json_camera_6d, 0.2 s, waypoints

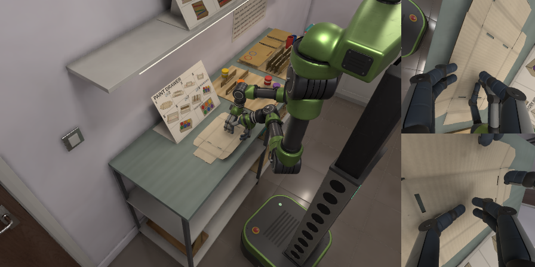R 160 -26 1622, -38 90 23, -46 3 -89, 12, tips 0 -14 143, 12 15 147, -12 15 147. L 199 4 1542, -36 58 73, -89 -46 -7, 40, tips 0 29 145, 12 -28 147, -12 -28 147. Base. Camera 2062, -2 -68 -74
{"right": {"position": [0.160, -0.026, 1.622], "rotation": [0.803, 0.444, -0.398, -0.457, 0.030, -0.889], "gripper": 0.012, "thumb": [0.000, -0.014, 0.143], "index": [0.012, 0.015, 0.147], "middle": [-0.012, 0.015, 0.147]}, "left": {"position": [0.199, 0.004, 1.542], "rotation": [-0.294, 0.674, -0.678, -0.887, -0.456, -0.070], "gripper": 0.040, "thumb": [0.000, 0.029, 0.145], "index": [0.012, -0.028, 0.147], "middle": [-0.012, -0.028, 0.147]}, "base": [0.000, 0.000, 0.000]}

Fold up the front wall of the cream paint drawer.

{"right": {"position": [0.165, -0.014, 1.631], "rotation": [0.804, 0.429, -0.413, -0.467, 0.024, -0.884], "gripper": 0.047, "thumb": [0.000, -0.049, 0.149], "index": [0.012, 0.016, 0.147], "middle": [-0.012, 0.016, 0.147]}, "left": {"position": [0.202, 0.006, 1.539], "rotation": [-0.303, 0.672, -0.676, -0.892, -0.450, -0.047], "gripper": 0.040, "thumb": [0.000, 0.029, 0.145], "index": [0.012, -0.028, 0.146], "middle": [-0.012, -0.028, 0.147]}, "base": [0.000, 0.000, 0.000]}
